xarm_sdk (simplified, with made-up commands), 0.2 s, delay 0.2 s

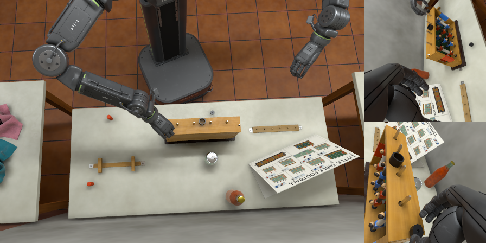R 487 -230 879, 0 0 -100, 88 48 0, 30, tips 14 18 103, 16 61 107, 3 60 105, -11 60 102, -23 61 91. L 502 321 990, 33 9 -94, -26 97 0, 50, tips 13 -8 105, 18 -71 105, 3 -71 105, -11 -71 102, -23 -73 92. Base. Camera 707 -249 1946, -20 8 -98, 40 92 0
right.set_servo_cartesian([487.0, -229.8, 878.9, 179.8, -0.2, 118.9])
right.set_gripper_position(317)
right.move_thumb(13.7, 17.6, 102.6)
right.move_index(16.3, 60.7, 107.0)
right.move_middle(3.3, 59.8, 105.1)
right.move_ring(-10.7, 59.9, 102.3)
right.move_little(-22.9, 61.4, 91.4)
left.set_servo_cartesian([502.0, 320.8, 990.0, -179.9, 19.8, -164.9])
left.set_gripper_position(527)
left.move_thumb(12.6, -8.2, 104.6)
left.move_index(17.9, -70.8, 105.4)
left.move_middle(3.0, -70.8, 104.9)
left.move_ring(-10.8, -71.1, 102.3)
left.move_little(-22.8, -72.7, 92.0)
base.move(0.0, 0.0, 0.0)

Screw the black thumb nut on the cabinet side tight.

right.set_servo_cartesian([486.1, -230.8, 878.2, 180.0, 0.2, 144.4])
right.set_gripper_position(322)
right.move_thumb(13.2, 17.6, 104.1)
right.move_index(17.1, 61.1, 106.3)
right.move_middle(3.3, 60.8, 105.1)
right.move_ring(-10.6, 60.0, 102.3)
right.move_little(-22.7, 61.5, 91.3)
left.set_servo_cartesian([501.3, 320.6, 990.6, -179.8, 19.9, -164.9])
left.set_gripper_position(534)
left.move_thumb(12.3, -7.6, 104.8)
left.move_index(17.9, -71.1, 105.5)
left.move_middle(3.8, -70.3, 104.7)
left.move_little(-22.7, -72.7, 92.0)
base.move(0.0, 0.1, 0.0)
